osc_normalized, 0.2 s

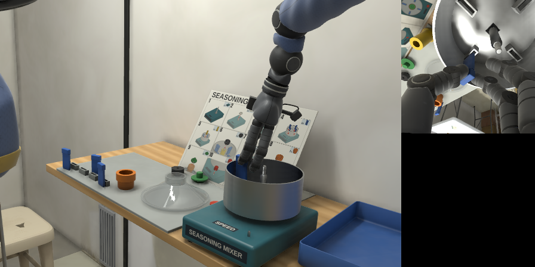R 698 -375 189, 1 28 -96, -92 -37 -12, 15, tips 0 -11 176, 15 38 178, -15 16 179. Base. Camera -327 -744 523, 87 43 -25, 46 -89 5

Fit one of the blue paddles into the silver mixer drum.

[0.008, 0.000, -0.009, 0.017, 0.054, 0.014, 1.00, 0.000, 0.000, 0.000, 0.000, 0.000, 0.000, 0.000, 0.000, 0.000, 0.000, 0.000, 0.000]
